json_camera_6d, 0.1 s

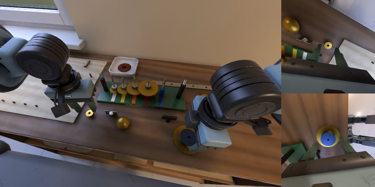R 153 122 341, -1 61 79, -11 79 -61, 72. L -190 52 398, 1 61 79, -100 3 -1, 44. Base. Head 9 52. Camera 1196, 0 -61 -79
{"right": {"position": [0.153, 0.122, 0.341], "rotation": [0.993, 0.097, -0.063, -0.115, 0.787, -0.606], "gripper": 0.072}, "left": {"position": [-0.190, 0.052, 0.398], "rotation": [0.029, 0.793, -0.609, -1.000, 0.027, -0.012], "gripper": 0.044}, "base": [0.000, 0.000, 0.000], "head": [0.163, 0.915]}

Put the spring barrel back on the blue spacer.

{"right": {"position": [0.153, 0.134, 0.355], "rotation": [0.993, 0.096, -0.063, -0.115, 0.786, -0.607], "gripper": 0.072}, "left": {"position": [-0.190, 0.052, 0.398], "rotation": [0.029, 0.793, -0.609, -1.000, 0.027, -0.013], "gripper": 0.044}, "base": [0.000, 0.000, 0.000], "head": [0.161, 0.915]}
